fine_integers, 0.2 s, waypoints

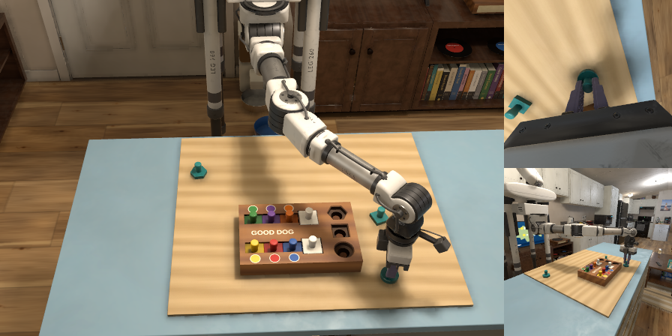R 885 264 43, 0 1 -100, 97 -22 0, 17. Base. Camera 1606 -74 1093, -71 2 -71, 3 100 0
88540,26406,4347,-24529,-19520,-49,1658,0,0,0

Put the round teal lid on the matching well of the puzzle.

88538,26407,4998,-24529,-19518,-52,1193,12,40,1
